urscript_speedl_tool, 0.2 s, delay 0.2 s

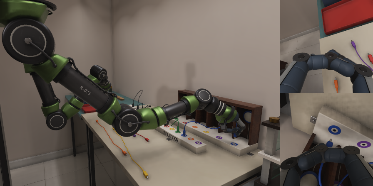R 430 341 788, 52 82 23, -77 33 55, 0, tips 0 -8 144, 12 -22 97, -12 12 143. L -286 243 1248, -48 57 66, 87 40 29, 0, tips 0 11 146, 12 21 97, -12 -24 147. Base. Camera 419, 0 19 98, 100 0 0

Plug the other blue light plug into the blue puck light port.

speedl(in_tool([0.000, 0.000, 0.000, 0.00, 0.00, 0.00]), a=5) # right
rq_move(255) # right
set_thumb([0.000, 0.000, 0.000]) # right
set_index([0.000, 0.000, 0.000]) # right
set_middle([0.000, 0.000, 0.000]) # right
speedl(in_tool([0.000, 0.000, 0.000, 0.00, 0.00, 0.00]), a=5) # left
rq_move(255) # left
set_thumb([0.000, 0.000, 0.000]) # left
set_index([0.000, 0.000, 0.000]) # left
set_middle([0.000, 0.000, 0.000]) # left
set_base([0.000, 0.000, 0.00])
